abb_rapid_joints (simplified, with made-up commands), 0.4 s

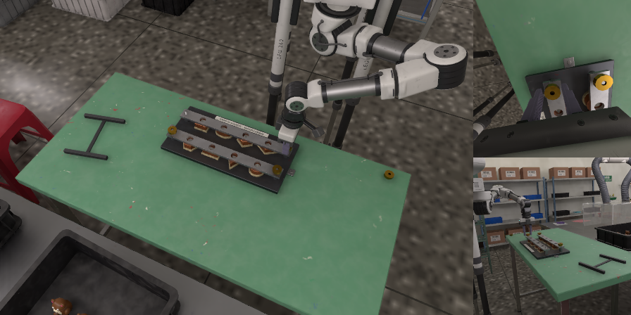R joints -55 108 96 143 -97 -72 -163, 519 -77 69, -2 0 -100, 98 -22 -2, 36. Torso joints 614. Base. Camera 1264 -103 1023, -57 -11 -81, -19 98 0
MoveAbsJ [-55.3,107.8,96.5,143.2,-97.1,-72.2,-163.1], v10, fine, tool0;
g_MoveTo 36.1;
Set_torso [613.9];
Set_base [0.0,0.0,0.0];

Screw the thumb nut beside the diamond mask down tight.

MoveAbsJ [-55.3,107.8,96.5,143.3,-97.1,-72.2,-163.0], v10, fine, tool0;
g_MoveTo 0.1;
Set_base [0.0,-0.1,0.0];
